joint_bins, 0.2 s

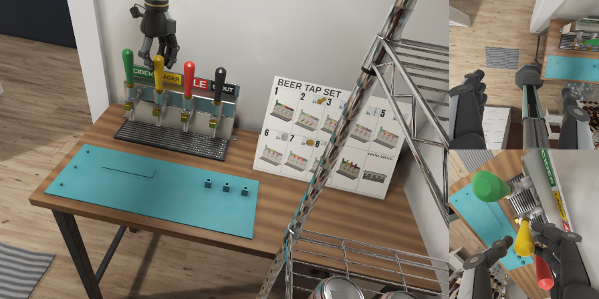R joints 99 28 -114 64 -76 16 148, 647 -274 273, -2 0 -100, 93 -37 -2, 41, tips 0 -28 144, 23 21 145, 0 30 147, -23 21 145. L joints 143 19 -128 93 -72 48 -115, 537 145 543, 0 0 -100, 0 -100 0, 126, tips 0 76 145, 23 -74 147, 0 -74 147, -23 -74 147. Torso joints 898. Base. Camera -112 -552 671, 75 5 -66, 17 -98 12

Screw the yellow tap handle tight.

128 128 128 128 128 128 128 73 128 129 128 128 128 128 128 127 128 128 128 128 128 128 128 128 128 128 128 255 128 128 128 128 128 128 128 128 128 128 128 128 128 128 128 128
